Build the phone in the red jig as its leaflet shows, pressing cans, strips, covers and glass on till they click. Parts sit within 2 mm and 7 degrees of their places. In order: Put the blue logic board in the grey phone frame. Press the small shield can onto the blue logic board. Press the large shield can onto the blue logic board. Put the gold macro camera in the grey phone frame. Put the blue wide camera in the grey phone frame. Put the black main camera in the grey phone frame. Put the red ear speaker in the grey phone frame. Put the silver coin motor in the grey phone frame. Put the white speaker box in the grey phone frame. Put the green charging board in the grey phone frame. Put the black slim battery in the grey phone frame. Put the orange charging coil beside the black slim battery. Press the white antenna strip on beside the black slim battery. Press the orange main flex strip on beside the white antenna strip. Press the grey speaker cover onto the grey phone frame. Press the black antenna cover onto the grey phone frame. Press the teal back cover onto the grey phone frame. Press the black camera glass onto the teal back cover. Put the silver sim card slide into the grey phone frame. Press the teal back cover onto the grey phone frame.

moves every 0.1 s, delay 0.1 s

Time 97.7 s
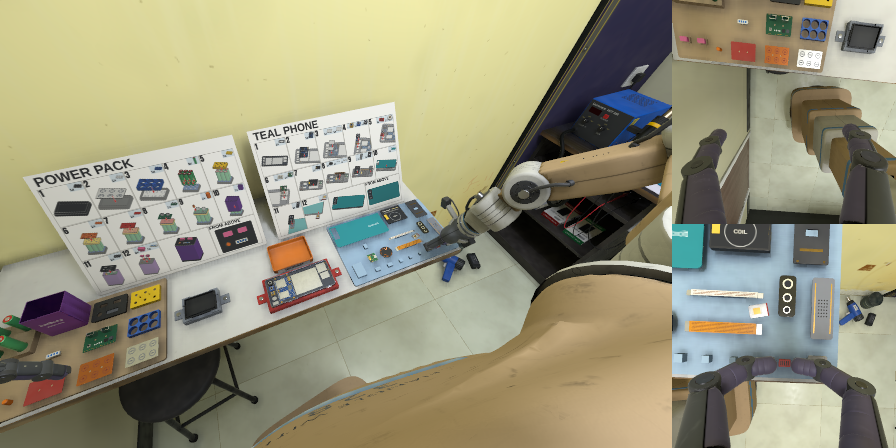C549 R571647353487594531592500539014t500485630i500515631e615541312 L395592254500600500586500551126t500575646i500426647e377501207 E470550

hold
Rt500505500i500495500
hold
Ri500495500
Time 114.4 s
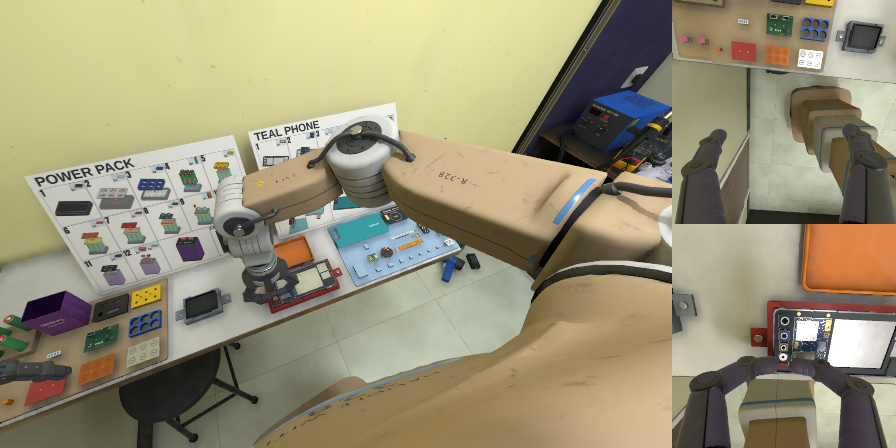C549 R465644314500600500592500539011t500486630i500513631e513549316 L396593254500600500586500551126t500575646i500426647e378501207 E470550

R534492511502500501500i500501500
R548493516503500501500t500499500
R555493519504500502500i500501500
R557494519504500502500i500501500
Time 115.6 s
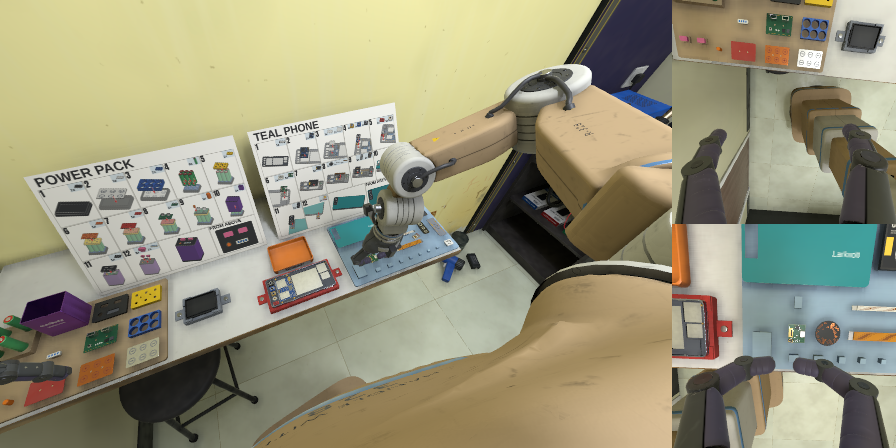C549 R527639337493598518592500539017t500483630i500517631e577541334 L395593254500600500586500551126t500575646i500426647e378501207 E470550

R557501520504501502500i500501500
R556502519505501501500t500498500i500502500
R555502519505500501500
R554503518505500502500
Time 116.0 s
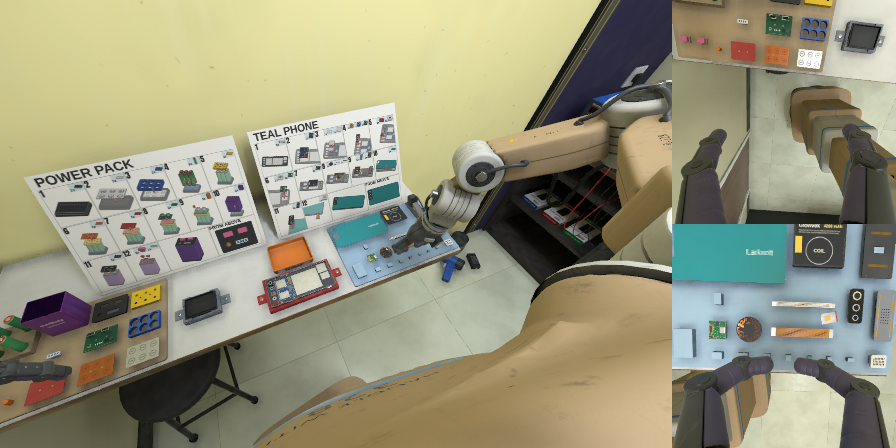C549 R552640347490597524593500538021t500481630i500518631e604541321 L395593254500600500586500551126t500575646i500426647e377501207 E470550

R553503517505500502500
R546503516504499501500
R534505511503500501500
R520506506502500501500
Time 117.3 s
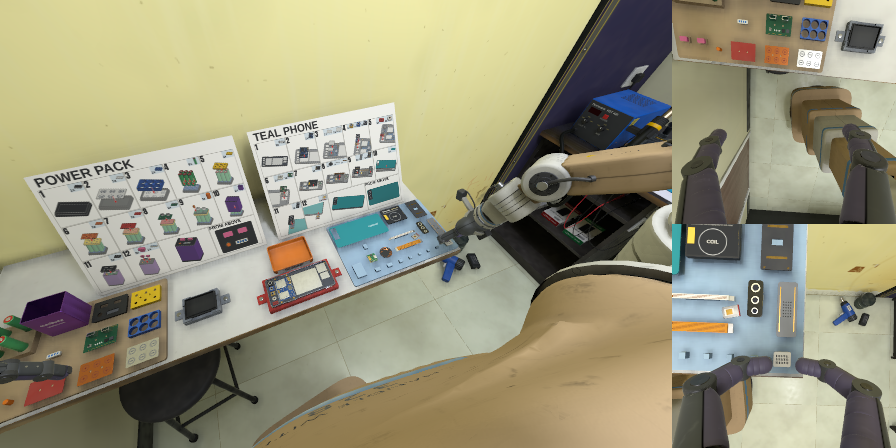C549 R580644357487594532592500538022t500480630i500519631e619540306 L395593254500600500586500551126t500575646i500426647e377501207 E470550

hold
R499504499
R499510499
R499509499
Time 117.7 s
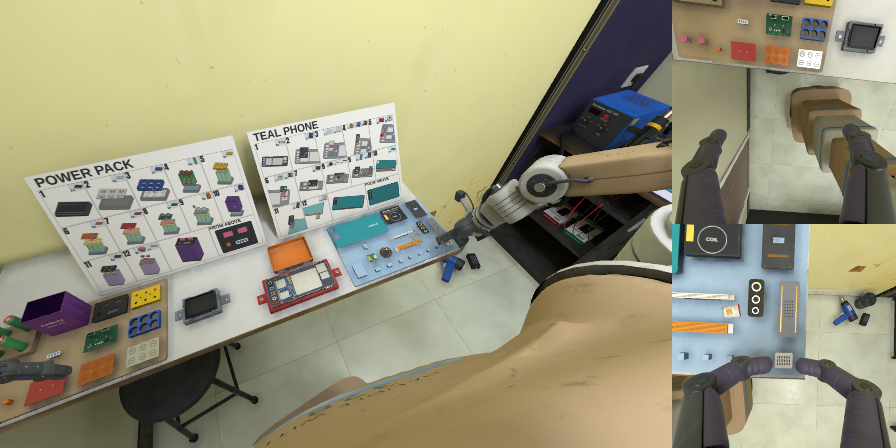C549 R580645357487594531592500538022t500480630i500519631e619540307 L395593254500600500586500551126t500575646i500426647e377501207 E470550

R500506499
hold
hold
hold
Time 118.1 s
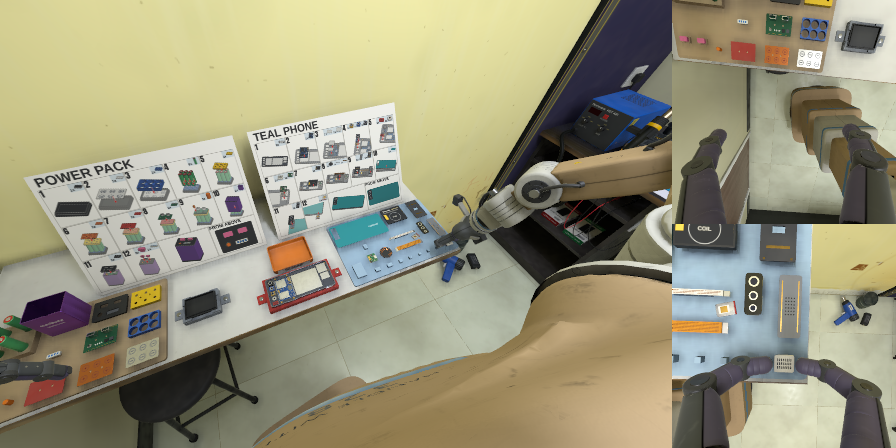C549 R580648357487594531592500538022t500480630i500519631e617541309 L395593254500600500586500551126t500575646i500426647e377501207 E470550

Rt500506500i500495500
hold
Ri500495500
Rt500498500i500499500
Rt500500499i500496498
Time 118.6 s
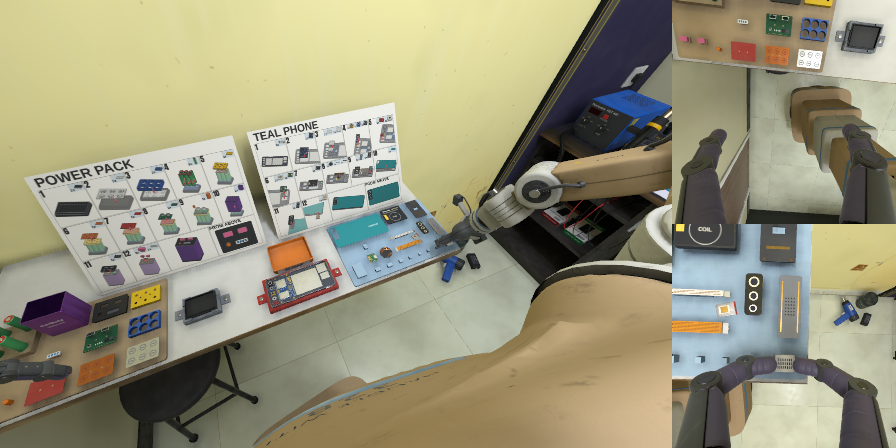C549 R580648357487594532592500538015t500485630i500516632e617541309 L395593254500600500586500551126t500575646i500426647e377501207 E470550

hold
Rt500502499i500496498
hold
hold
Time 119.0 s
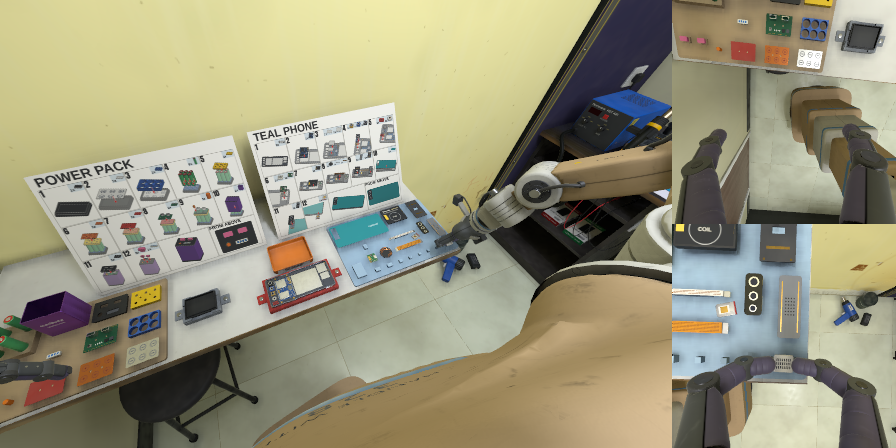C549 R580648357487594532592500538015t500483630i500515631e617541309 L395593254500600500586500551126t500575646i500426647e377501207 E470550

R500494498
R499489498
R491487496
R482488493
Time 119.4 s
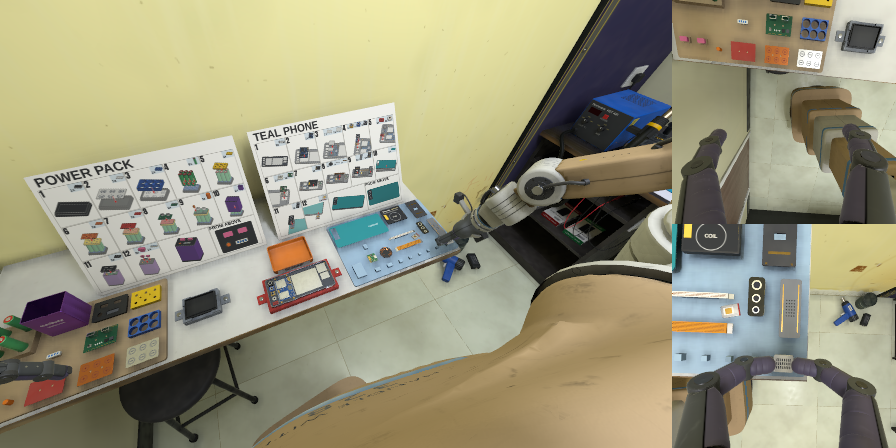C549 R579645357487594532592500538015t500483630i500515631e618540308 L395593254500600500586500551126t500575646i500426647e377501207 E470550

R465489489
R449491484e478501526
R441493481
R440493481
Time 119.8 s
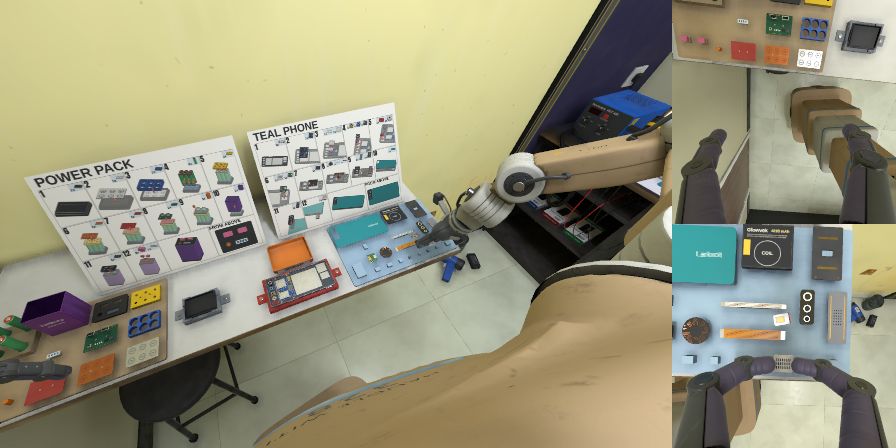C549 R561641351487594532592500538015t500483630i500515631e614540313 L395593254500600500586500551126t500575646i500426647e377501207 E470550

R439495480
R439497480
R439498480
R438499480
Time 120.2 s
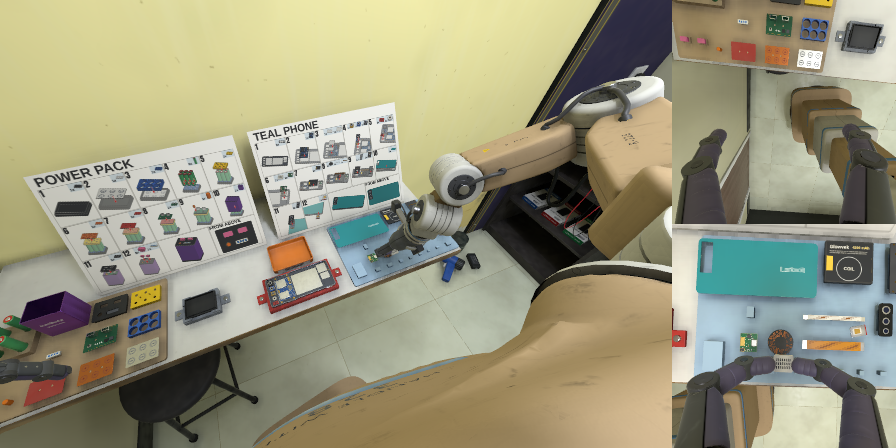C549 R535640343487594532592500539015t500483630i500515631e593543328 L395592254500600500586500551126t500575646i500426647e377501207 E470550

R438501480e421506516
R440502481
R442503481
R450504483
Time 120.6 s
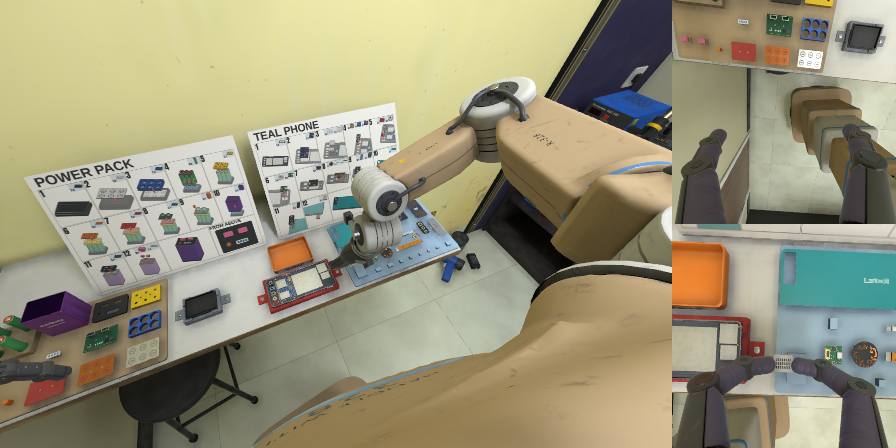C549 R508641335487594532592500538015t500483630i500515631e561546335 L395593254500600500586500551126t500575646i500426647e378501207 E470550

R464506487
R479507492
R491504496
hold
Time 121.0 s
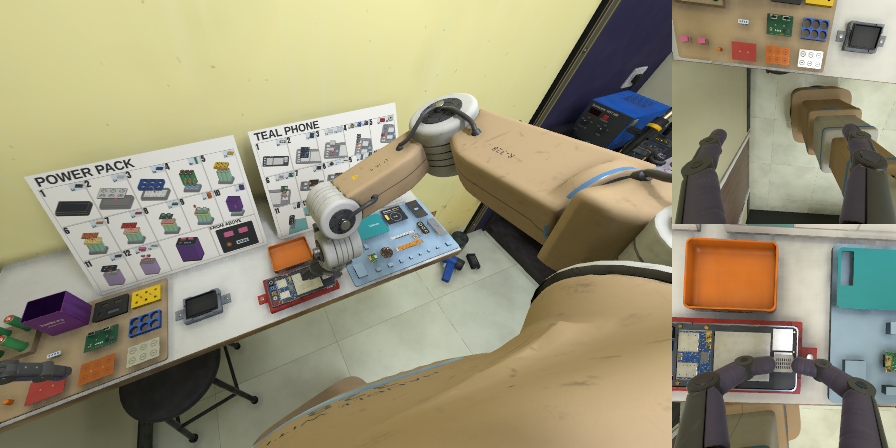C549 R494645330487594531592500538015t500483630i500515631e542550332 L396593254500600500586500551126t500575646i500426647e378501207 E470550

hold
R502499500
hold
R501501499
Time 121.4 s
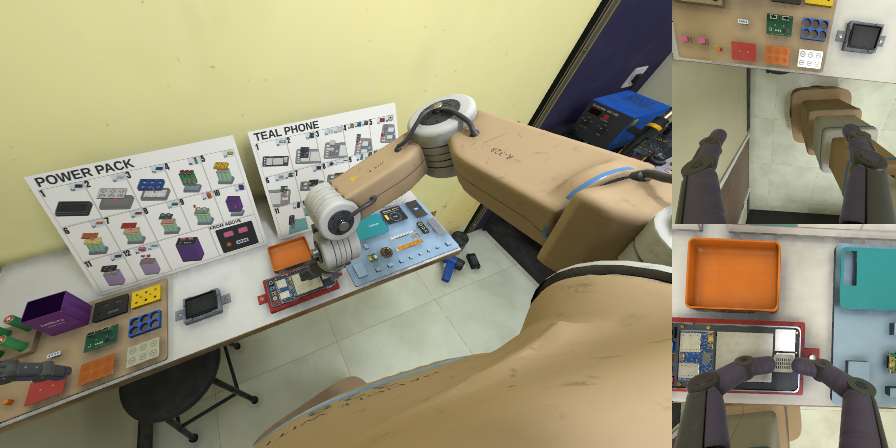C549 R494645330487594532592500538015t500483630i500515631e542550332 L395593254500600500586500551126t500575646i500426647e378501207 E470550

R501502499
R502503500
R502503500
R501501499500499500500
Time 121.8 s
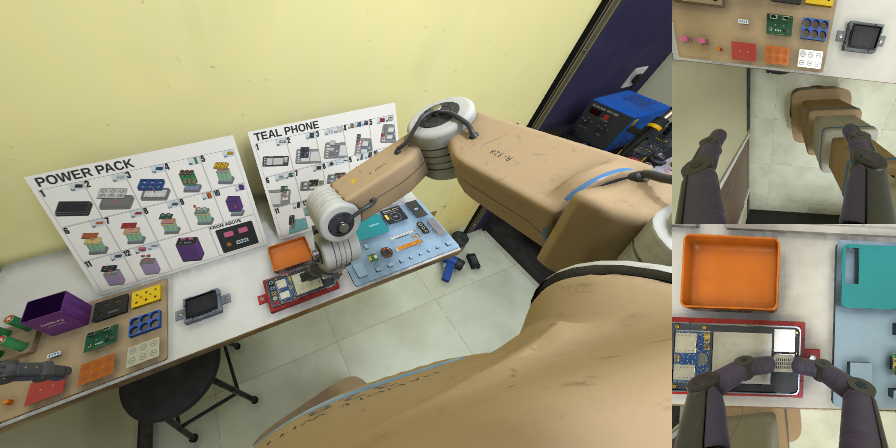C549 R494646330487594532592500538015t500483630i500515631e542551332 L395593254500600500586500551126t500575646i500426647e378501207 E470550

hold
hold
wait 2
R502499500
R503499500
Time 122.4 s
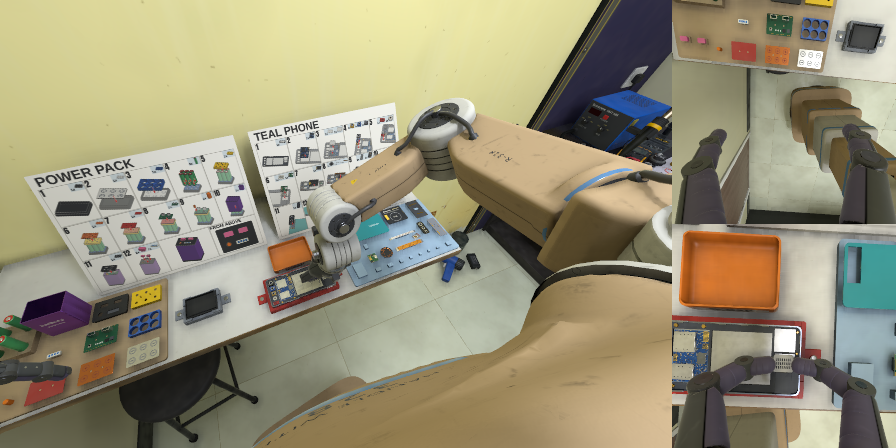C549 R494647330487594531592500539015t500483630i500515631e542551332 L395593254500600500586500551126t500575646i500426647e378501207 E470550

hold
hold
Rt500503498i500497499
hold
Rt500501499i500499499
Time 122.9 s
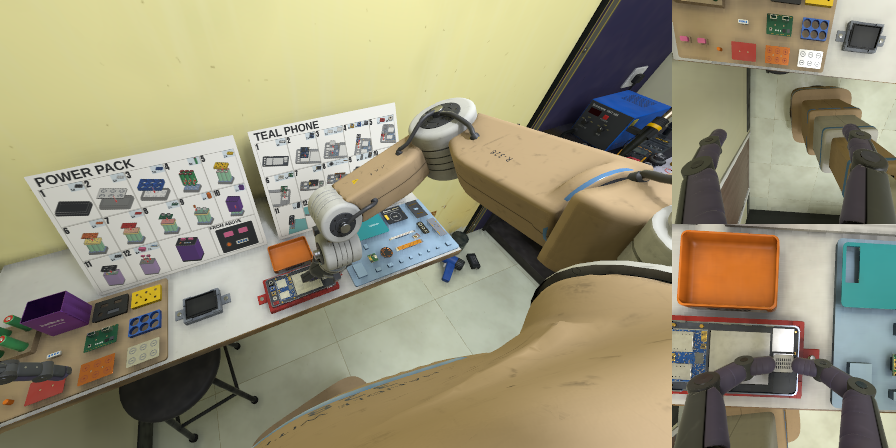C549 R494647330487594531592500539015t500483630i500515631e542551332 L395593254500600500586500551126t500575646i500426647e378501207 E470550

Rt500500501i500499500
Rt500497500i500502500
Rt500496500i500503500
Rt500497500
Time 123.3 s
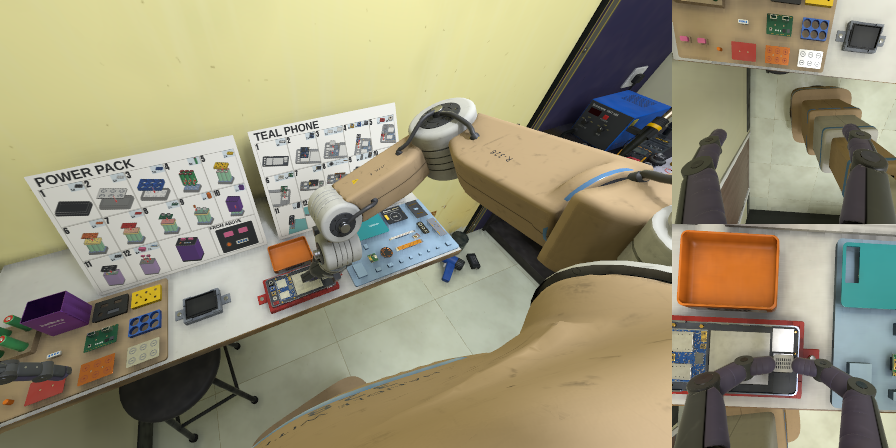C549 R494647330487594531592500539016t500483630i500515631e542551332 L395593254500600500586500551126t500575646i500426647e378501207 E470550

Rt500499500
Ri500502500
hold
Ri500502500
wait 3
R501493499
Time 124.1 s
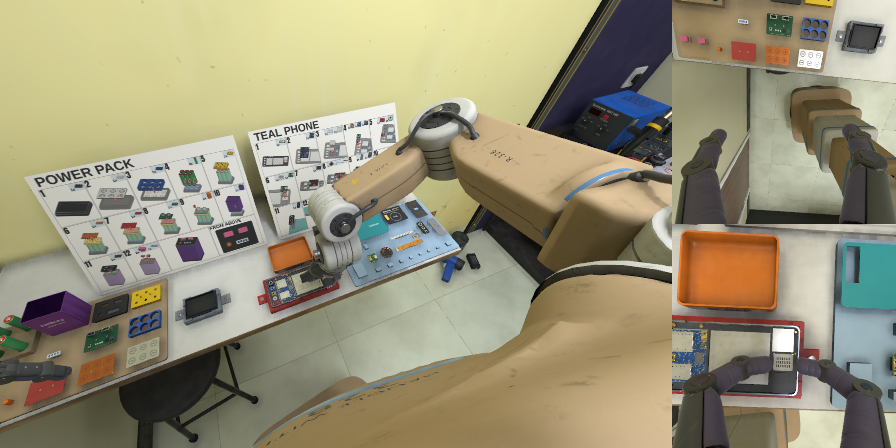C549 R494647330487594531592500539023t500480630i500519630e542551332 L395593254500600500586500551126t500575646i500426647e378501207 E470550

R502487500i500500501
R509485503
R519485507i500501500
R536489514
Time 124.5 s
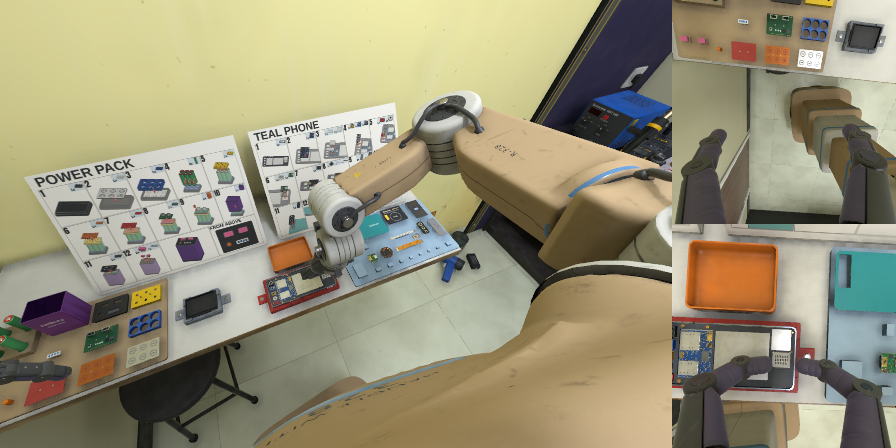C549 R495643330487594531592500539023t500480630i500520631e544549333 L395593254500600500586500551126t500575646i500426647e378501207 E470550

R551494521
R555499522
R550503520
R537508514i500499500e541499494
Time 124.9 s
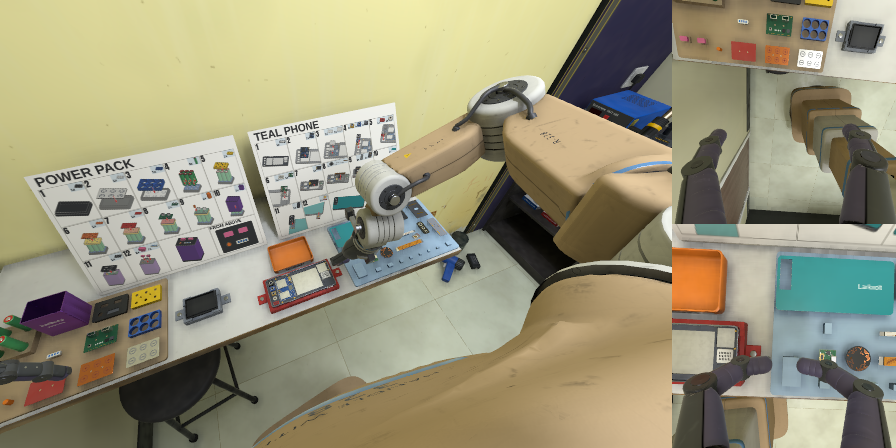C549 R515640339487594531592500539024t500480630i500520631e566545335 L395593254500600500586500551126t500575646i500426647e378501207 E470550

R523510508
R510506503
hold
hold
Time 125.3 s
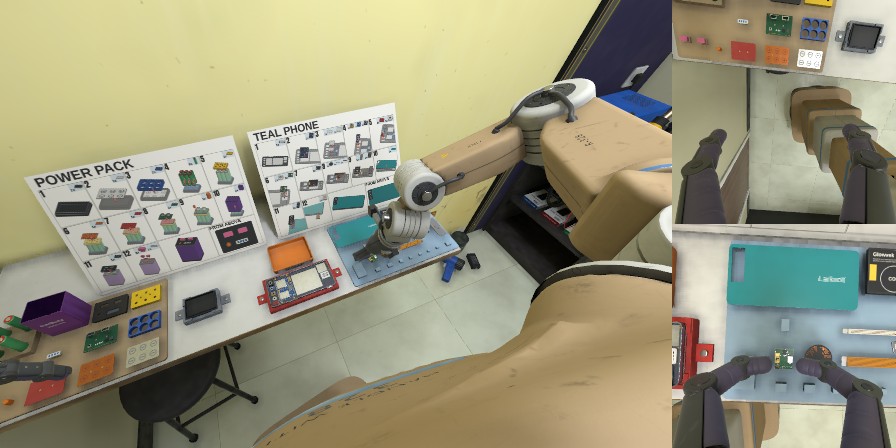C549 R525644344487594531592500539023t500480630i500520631e579546333 L395593254500600500586500551126t500575646i500426647e377501207 E470550

hold
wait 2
R499499499
hold
hold
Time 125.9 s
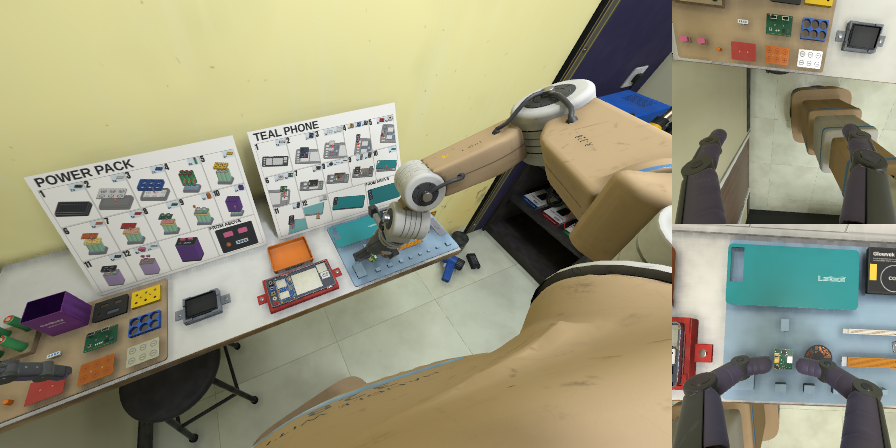C549 R525644344487594531592500539023t500480630i500520631e579546333 L395593254500600500586500551126t500575646i500426647e378501207 E470550

hold
R500504499
R501510500
R501509500
R501506499
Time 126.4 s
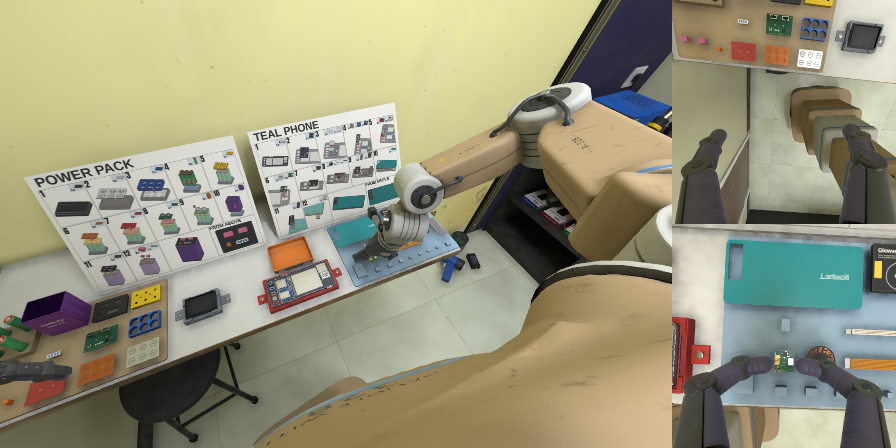C549 R525646344487594531592500539023t500480630i500520631e578547333 L395593254500600500586500551126t500575646i500426647e378501207 E470550

R500502499
R500500499
hold
Rt500505500i500495500
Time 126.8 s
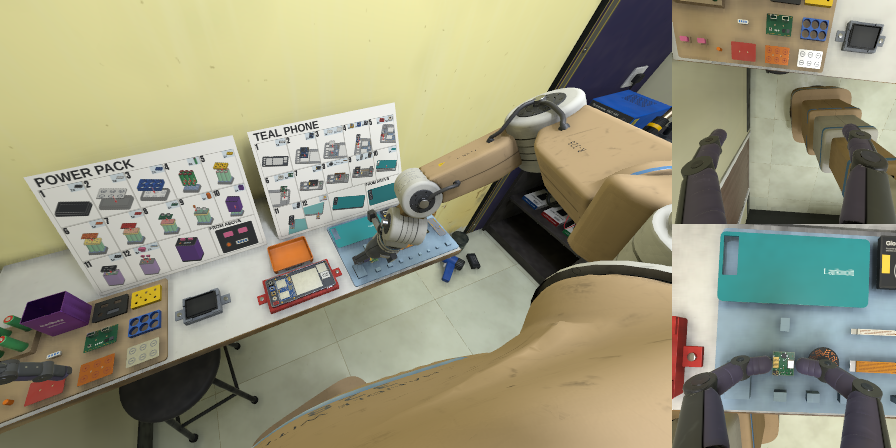C549 R525648344487594531592500539023t500480630i500520631e578548333 L395593254500600500586500551126t500575646i500426647e378501207 E470550

hold
Ri500495500
Rt500499499i500498499
Rt500500498i500497498
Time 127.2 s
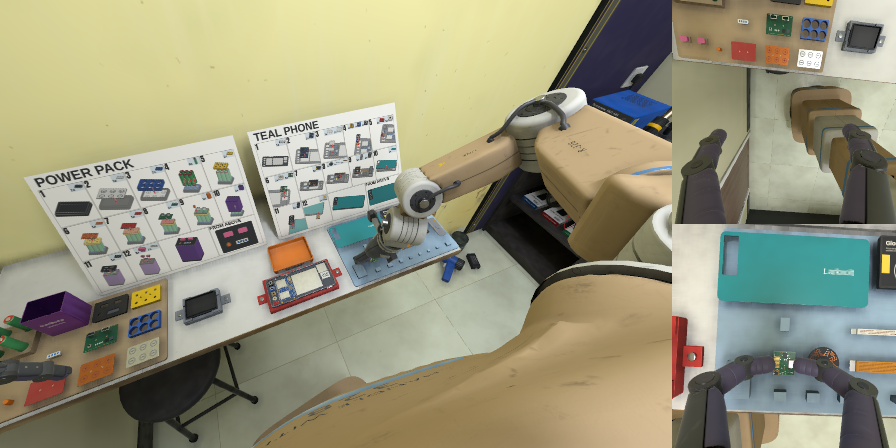C549 R525648344487594531592500539017t500483631i500517631e578548333 L395593254500600500586500551126t500575646i500426647e378501207 E470550

hold
Rt500503499i500497499
hold
hold
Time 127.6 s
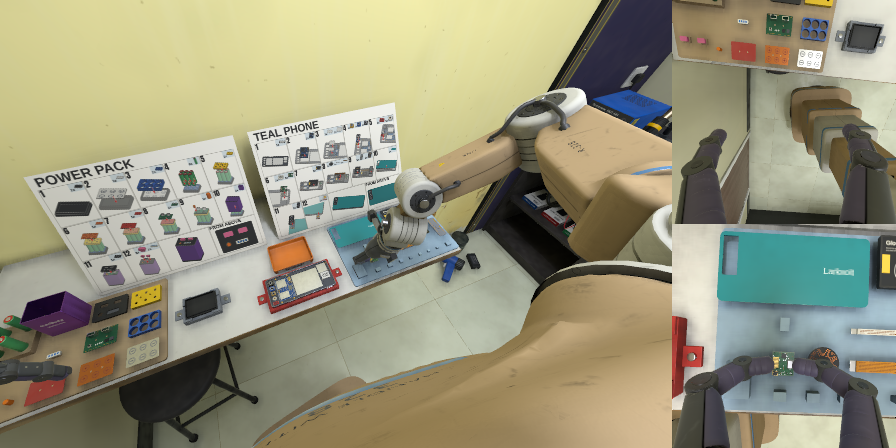C549 R525648344487594531592500539017t500482630i500516630e578548333 L395593254500600500586500551126t500575646i500426647e378501207 E470550

R500494499t500502499
R499489498
R492486497
R481485495
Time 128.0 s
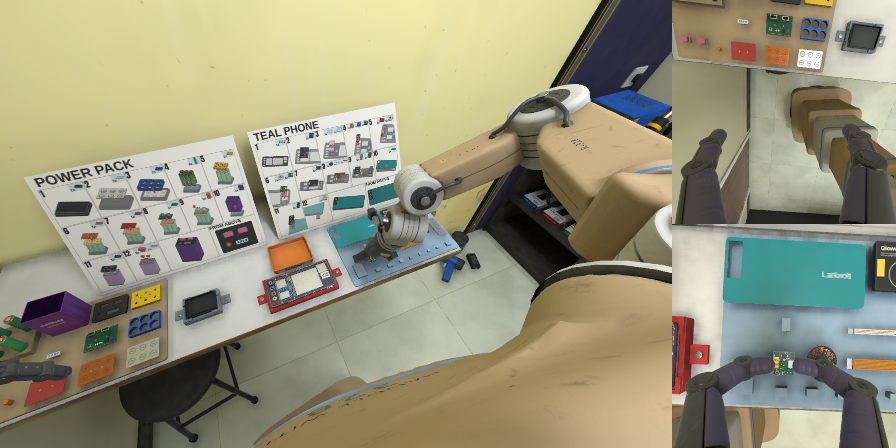C549 R525646344487594531592500539017t500483630i500516631e578547333 L395593254500600500586500551126t500575646i500426647e377501207 E470550

R462487490
R447490487
R442495486501501500500
R447500486
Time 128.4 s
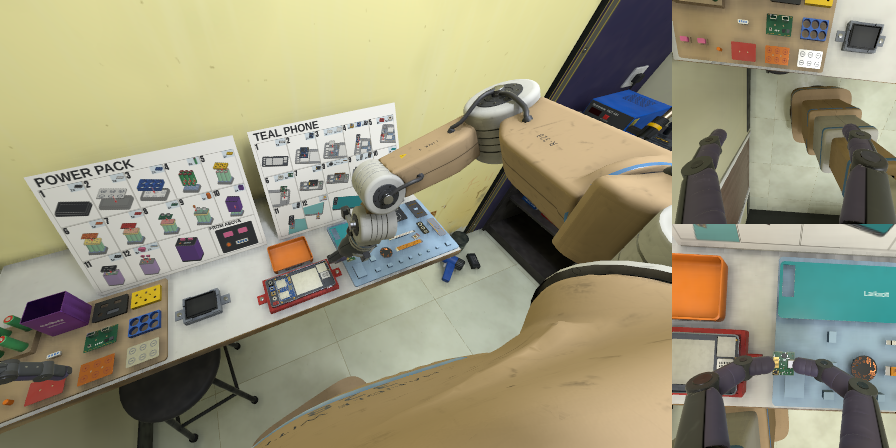C549 R507641339486594531592500539017t500483630i500516631e562546335 L395593254500600500586500551126t500575646i500426647e378501207 E470550

R461506489
R478509494500500500500e473505493
R490506497e486503496
hold
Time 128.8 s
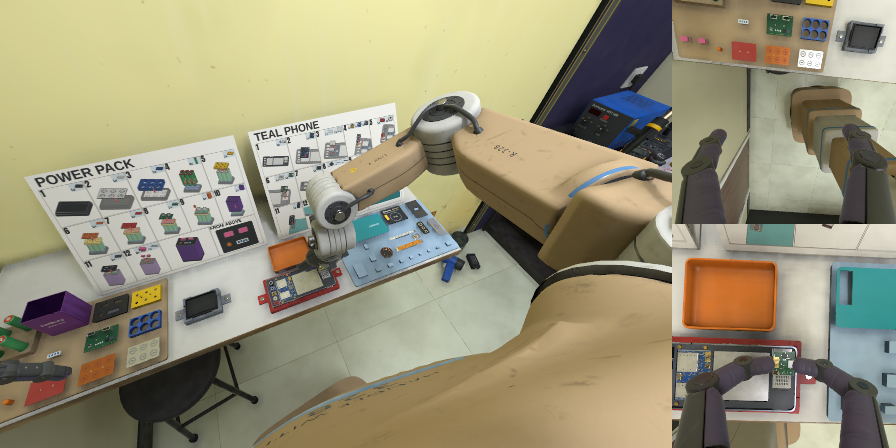C549 R491644336487594532592500538017t500483630i500516631e543549332 L396593254500600500586500551126t500575646i500426647e378501207 E470550

hold
hold
R501499499
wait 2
R502499500
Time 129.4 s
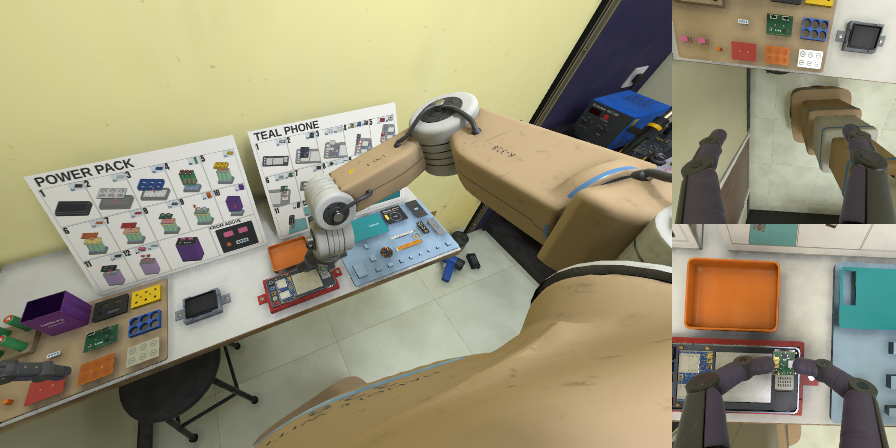C549 R491644336487594532592500538017t500483630i500516631e542550332 L395593254500600500586500551126t500575646i500426647e378501207 E470550

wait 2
R501499499
hold
R501500499499500499500
R501502500498500497500
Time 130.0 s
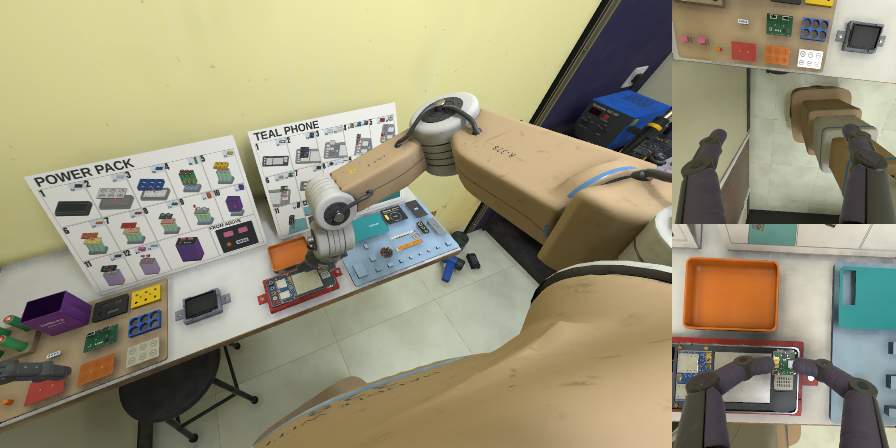C549 R491645336487594532592500538017t500483630i500516631e542550332 L395593254500600500586500551126t500575646i500426647e378501207 E470550

R501503500497501495500
R500503500497501495500
R500501499498500496500
R501500499499500498500
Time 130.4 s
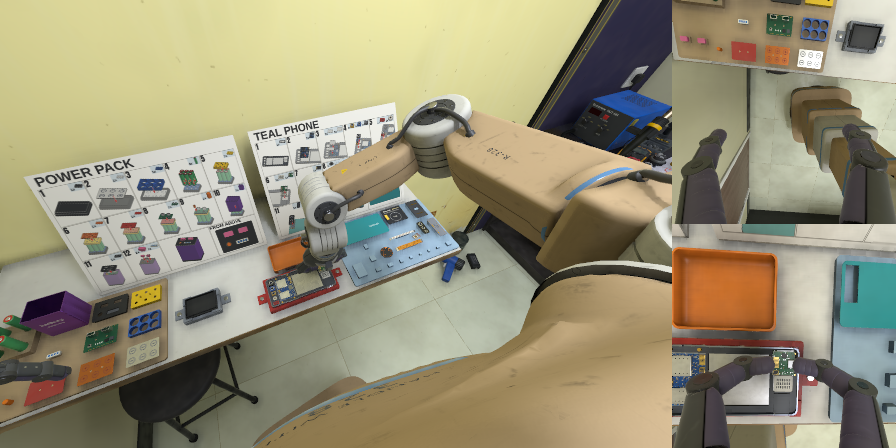C549 R492646336493596528593496538017t500483630i500516631e539550331 L395593254500600500586500551126t500575646i500426647e378501207 E470550

hold
hold
hold
hold
R501498499503500502500
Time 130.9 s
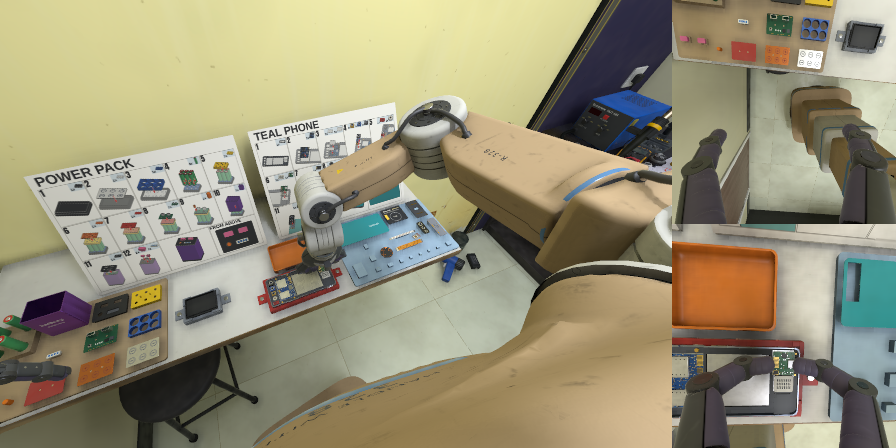C549 R492647336495596527592494538017t500483630i500516631e538550331 L395593254500600500586500551126t500575646i500426647e378501207 E470550

R501498499506499504500
R501498499505499503500
hold
hold
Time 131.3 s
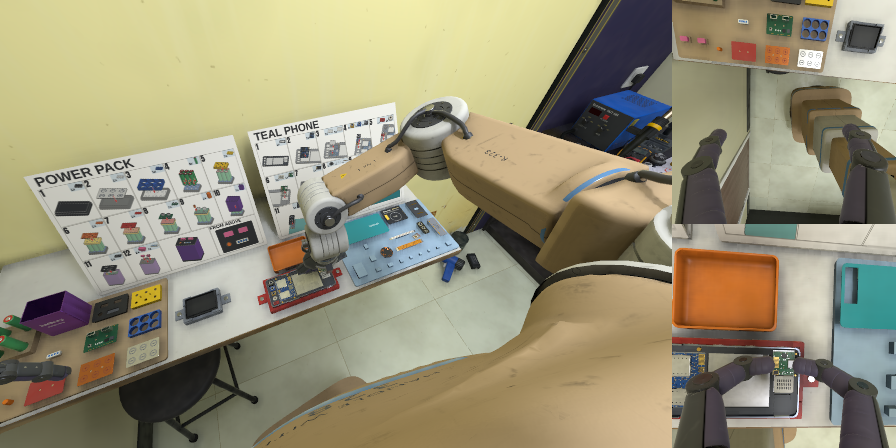C549 R491646336491594533592495538017t500483630i500516631e539551331 L395593254500600500586500551126t500575646i500426647e378501207 E470550

hold
Rt500501500i500499500
Rt500499500i500501500
Rt500496500i500503500
hold
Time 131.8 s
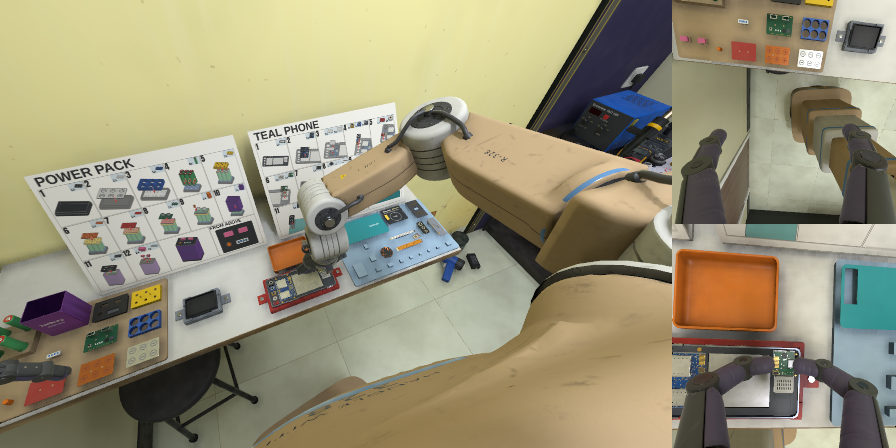C549 R491646336491594533592495538018t500482630i500517631e539551331 L395593254500600500586500551126t500575646i500426647e378501207 E470550

Rt500498500i500503500
R501499500
hold
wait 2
R501493499t500501500i500499500
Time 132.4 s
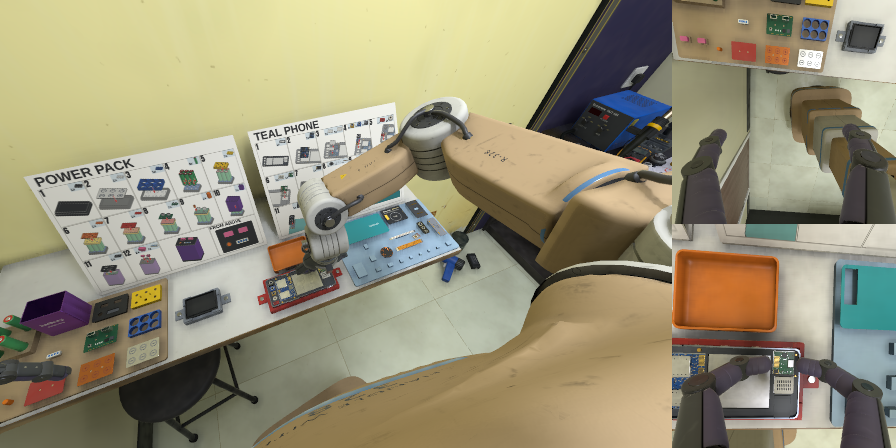C549 R491646336491594533592495538024t500479630i500520631e539551331 L395593254500600500586500551126t500575646i500426647e378501207 E470550

R502487500
R505487503499503500500
R509490507498508500500t500498500i500502500
R517491514497514500500
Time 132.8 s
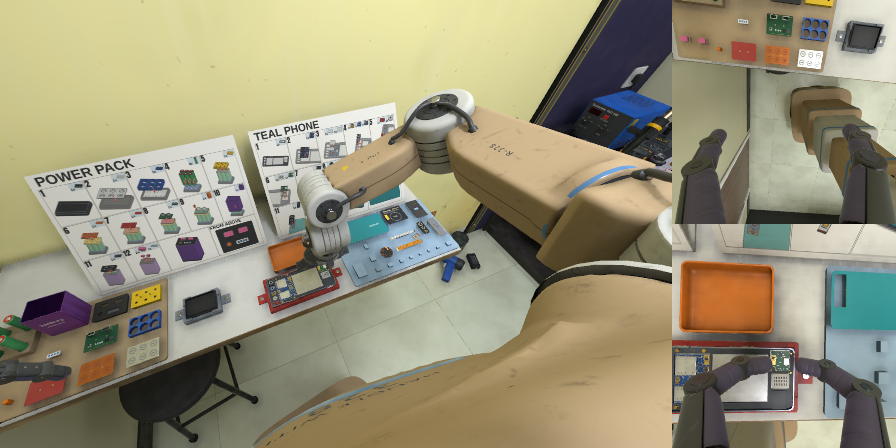C549 R493642337492594532594496535023t500480630i500519631e540548332 L395593254500600500586500551126t500575646i500426647e378501207 E470550

R525492520496520499500t500496500i500504500
R529493523495523499500
R530494525494525500500t500496500i500505500
R530495526494525501500t500497500
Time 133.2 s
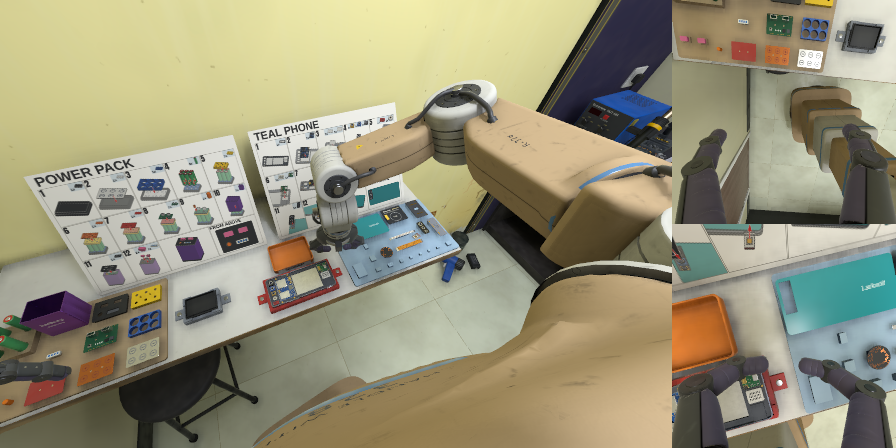C549 R503640346502596527600496506031t500476630i500523631e546546334 L395593254500600500586500551126t500575646i500426647e378501207 E470550

R529495525495525501500t500496500i500504500
R530496525495525502500t500497500i500504500
R530497525496524502500t500496500i500504500
R530498524496523502500t500496500i500504500
